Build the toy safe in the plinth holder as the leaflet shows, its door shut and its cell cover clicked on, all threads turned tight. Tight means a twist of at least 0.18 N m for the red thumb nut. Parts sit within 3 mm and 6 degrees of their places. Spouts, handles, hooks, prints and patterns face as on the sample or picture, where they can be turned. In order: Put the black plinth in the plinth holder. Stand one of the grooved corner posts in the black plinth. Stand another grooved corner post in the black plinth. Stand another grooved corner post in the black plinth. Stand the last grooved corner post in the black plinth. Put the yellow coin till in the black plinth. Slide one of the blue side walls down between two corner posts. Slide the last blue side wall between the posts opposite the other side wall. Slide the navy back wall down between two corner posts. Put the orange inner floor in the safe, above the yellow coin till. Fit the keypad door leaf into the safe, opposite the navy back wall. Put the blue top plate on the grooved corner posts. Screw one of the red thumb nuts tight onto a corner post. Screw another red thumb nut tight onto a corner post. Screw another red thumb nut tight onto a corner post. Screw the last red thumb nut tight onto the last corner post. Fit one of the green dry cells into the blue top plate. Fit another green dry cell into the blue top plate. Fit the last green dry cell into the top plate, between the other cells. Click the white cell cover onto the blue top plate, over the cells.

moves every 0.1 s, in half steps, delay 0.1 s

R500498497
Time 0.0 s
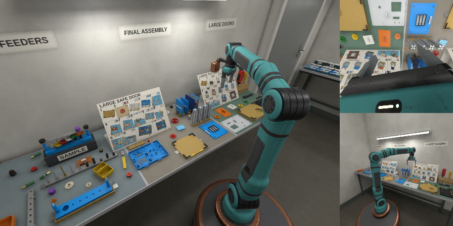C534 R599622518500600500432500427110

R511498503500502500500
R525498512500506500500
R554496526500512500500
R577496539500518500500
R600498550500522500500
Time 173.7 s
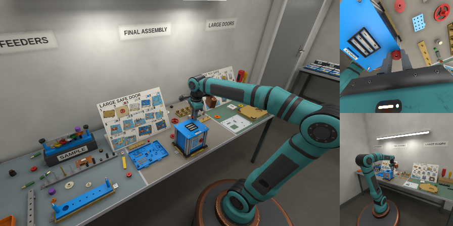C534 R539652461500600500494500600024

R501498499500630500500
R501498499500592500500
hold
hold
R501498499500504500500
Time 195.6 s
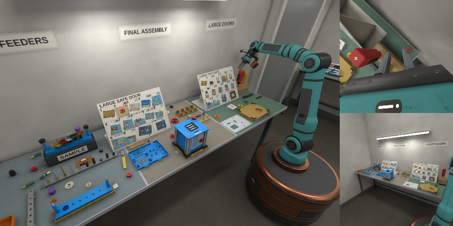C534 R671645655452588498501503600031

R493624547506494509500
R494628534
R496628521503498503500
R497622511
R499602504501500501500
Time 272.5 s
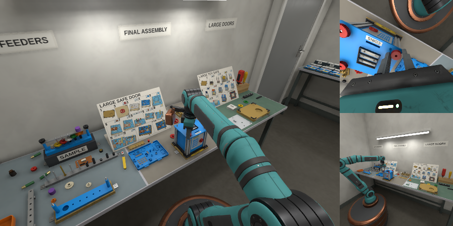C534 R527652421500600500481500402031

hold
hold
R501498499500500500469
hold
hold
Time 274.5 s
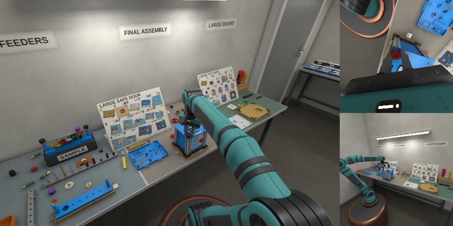C534 R527652422500600500412500548024

R501498499500632500500
R501498499500632500500
R500498500500634500500
R500498500500634500500
R500498500500634500500
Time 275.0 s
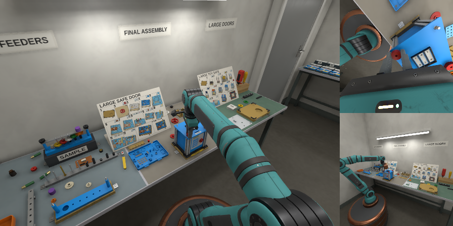C534 R527652422500600500502500600024

R500498500500634500500
R500498500500634500500
R501498499500634500500
R501498499500610500500
R501498499500568500500
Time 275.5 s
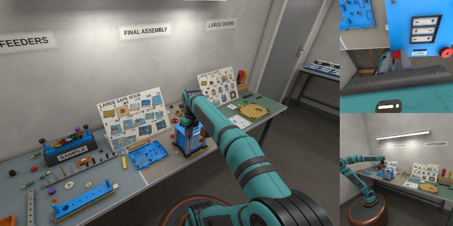C534 R527652422500600500583500555024

hold
hold
hold
hold
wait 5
R501498499500500500510
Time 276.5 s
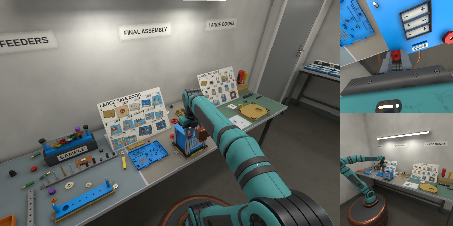C534 R527652422500600500590500544024

R501498499500500500507
hold
hold
R501498499500476500500
R501498499500434500500
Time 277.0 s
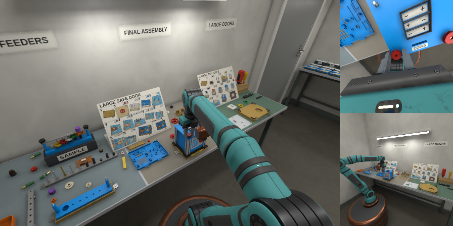C534 R527652421500600500589500545031

R501498499500396500500
R500500500500376500500
R500500500500368500500
R500500500500366500500
R501498499500366500500
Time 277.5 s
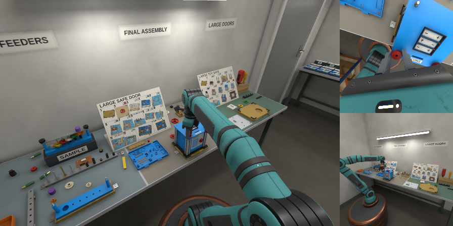C534 R527652421500600500522500598031

R501498499500366500500
R501498499501366501500
R500498500501366501500
R501498501501366501500
R503498500500366500500
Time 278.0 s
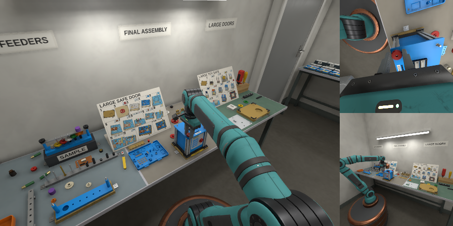C534 R527652421500600500438500578031

R501500499500368500500
R501500499500368500500
R500498500501366501500
R500498500501366501500
R501498499501366501500
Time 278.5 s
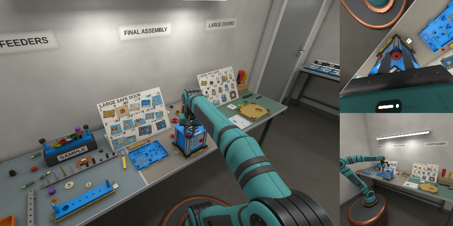C534 R527652421500600500400500491031

R501498499500366500500
R503498500500366500500
R501498501500366500500
R503500500500368500500
R501500499500368500500
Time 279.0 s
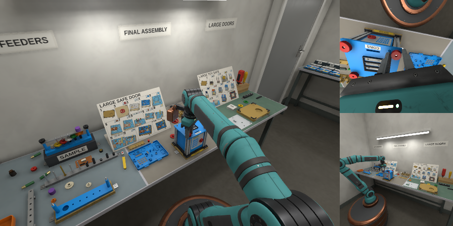C534 R527652421500600500454500411031

R501500499500390500500
R500498500500432500500
hold
hold
R501498499500498500469
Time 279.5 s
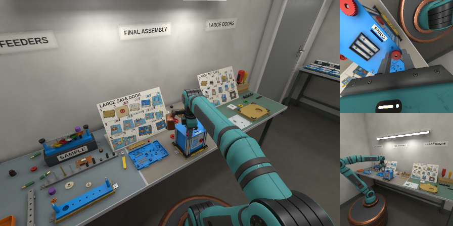C534 R527652421500600500511500401031

hold
hold
hold
R501500499500524500500
R501500499499566501500
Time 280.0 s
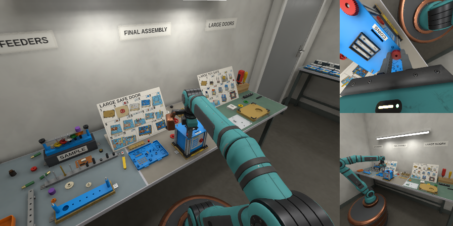C534 R527652421500600500511500401024

R501500499499604501500
R501500499499626501500
R501500499500632500500
R501500499500634500500
R501500499500634500500
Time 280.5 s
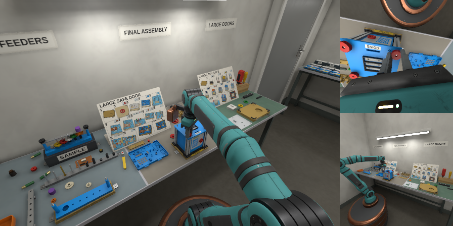C534 R527652421500600500437500422024

R501500499500634500500
R501500499500634500500
R501500499500634500500
R501500499500634500500
R501500499500634500500
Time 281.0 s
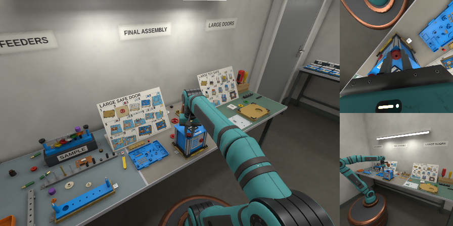C534 R527652421500600500402500520024

R501500499500634500500
R501500499500632500500
R501500499501632501500
R501500499500634500500
R501500499500634500500
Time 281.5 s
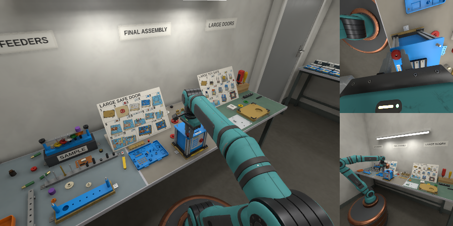C534 R527652421500600500463500593024

R501500499500634500500
R501500499500634500500
R501500499500634500500
R501500499500634500500
R501500499500634500500
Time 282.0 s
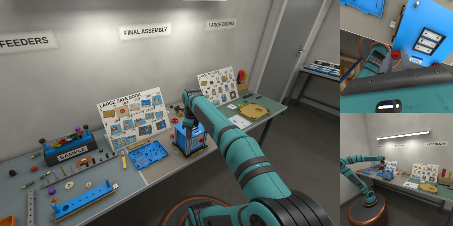C534 R527652421500600500558500582024

R501500499500610500500
R501500499500568500500
hold
hold
hold
